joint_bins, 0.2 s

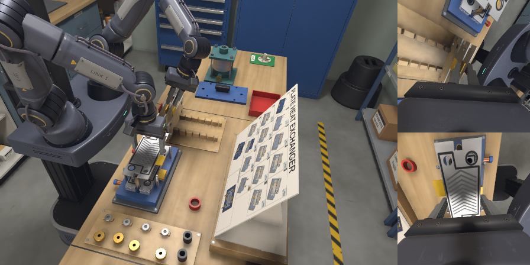R joints -2 18 7 115 -28 54 117, 391 -192 126, 0 0 -100, -100 -2 0, 79. L joints -9 39 19 91 -12 75 -31, 396 30 153, -36 -15 -92, -85 -36 39, 16. Torso joints 481. Base. Camera 668 -753 756, -15 72 -67, 97 24 4

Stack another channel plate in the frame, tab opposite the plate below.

128 128 128 128 128 128 129 161 118 119 128 147 99 108 117 37 128 128 128 128
